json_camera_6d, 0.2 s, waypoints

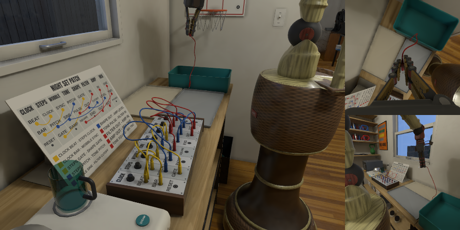R 88 -430 1194, -10 81 58, 98 -2 20, 8. Base. Camera 1318, 0 -91 -42
{"arm": {"position": [0.088, -0.430, 1.194], "rotation": [-0.176, -0.585, 0.792, 0.979, -0.020, 0.203], "gripper": 0.008}, "base": [0.000, 0.000, 0.000]}

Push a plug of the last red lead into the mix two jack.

{"arm": {"position": [0.101, -0.476, 1.161], "rotation": [-0.313, -0.633, 0.708, 0.937, -0.084, 0.339], "gripper": 0.000}, "base": [0.000, 0.000, 0.000]}
